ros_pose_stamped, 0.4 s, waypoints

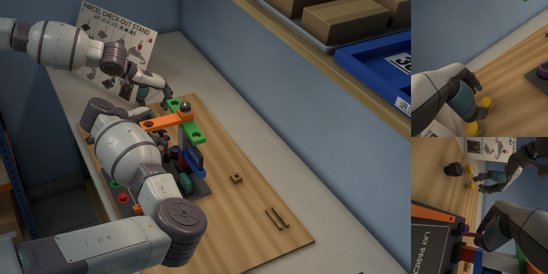R 652 313 123, 63 -43 -65, 58 81 2, 0, tips 22 44 153, 24 71 155, 9 56 79. L 703 525 86, 4 0 -100, -100 1 -4, 49, tips 22 -23 153, 30 -93 155, 6 -93 154. Base. Camera 268 -699 1057, 35 67 -65, 90 -44 3
right_pose: {position: {x: 0.6523, y: 0.3132, z: 0.1228}, orientation: {x: 0.282, y: 0.863, z: -0.118, w: 0.401}}
right_gripper: {position: 0.0000}
right_thumb: {thumb_x: 0.0218, thumb_y: 0.0440, thumb_z: 0.1531}
right_index: {index_x: 0.0241, index_y: 0.0715, index_z: 0.1550}
right_middle: {middle_x: 0.0088, middle_y: 0.0559, middle_z: 0.0786}
left_pose: {position: {x: 0.7034, y: 0.5255, z: 0.0858}, orientation: {x: -0.705, y: 0.709, z: -0.016, w: 0.013}}
left_gripper: {position: 0.0493}
left_thumb: {thumb_x: 0.0215, thumb_y: -0.0231, thumb_z: 0.1531}
left_index: {index_x: 0.0301, index_y: -0.0928, index_z: 0.1545}
left_middle: {middle_x: 0.0058, middle_y: -0.0927, middle_z: 0.1542}
base: {forward: 0.0000, left: 0.0000, turn_left: 0.000}

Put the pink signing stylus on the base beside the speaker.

right_pose: {position: {x: 0.6528, y: 0.3128, z: 0.1194}, orientation: {x: 0.283, y: 0.864, z: -0.115, w: 0.400}}
right_thumb: {thumb_x: 0.0232, thumb_y: 0.0510, thumb_z: 0.1512}
right_index: {index_x: 0.0249, index_y: 0.0646, index_z: 0.1529}
right_middle: {middle_x: 0.0088, middle_y: 0.0560, middle_z: 0.0786}
left_pose: {position: {x: 0.7035, y: 0.5257, z: 0.0854}, orientation: {x: -0.705, y: 0.709, z: -0.016, w: 0.013}}
left_gripper: {position: 0.0492}
left_thumb: {thumb_x: 0.0213, thumb_y: -0.0229, thumb_z: 0.1531}
left_index: {index_x: 0.0300, index_y: -0.0929, index_z: 0.1545}
left_middle: {middle_x: 0.0057, middle_y: -0.0928, middle_z: 0.1542}
base: {forward: 0.0002, left: 0.0002, turn_left: 0.000}
